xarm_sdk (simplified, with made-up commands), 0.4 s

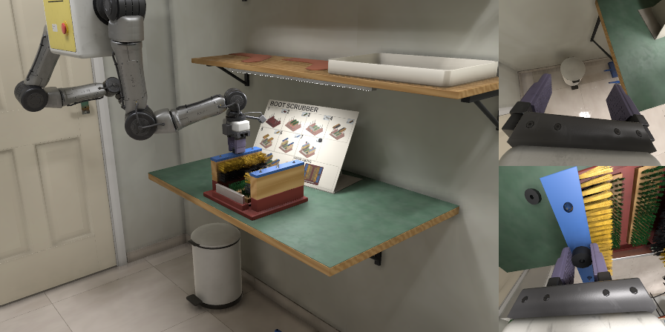R 359 -336 155, 0 0 -100, -4 -100 0, 29. L 319 288 206, 72 -26 -65, -34 -94 -1, 92. Base. Camera -617 -1698 638, 57 76 -31, 79 -61 -3
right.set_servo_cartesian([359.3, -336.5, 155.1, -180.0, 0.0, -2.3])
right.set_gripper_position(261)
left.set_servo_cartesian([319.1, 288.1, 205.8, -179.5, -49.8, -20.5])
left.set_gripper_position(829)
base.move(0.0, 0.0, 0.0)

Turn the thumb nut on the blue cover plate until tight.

right.set_servo_cartesian([357.0, -336.7, 155.4, -180.0, -0.1, -4.6])
right.set_gripper_position(375)
left.set_servo_cartesian([317.8, 287.6, 205.4, -179.6, -49.7, -20.5])
base.move(0.0, -0.1, 0.0)
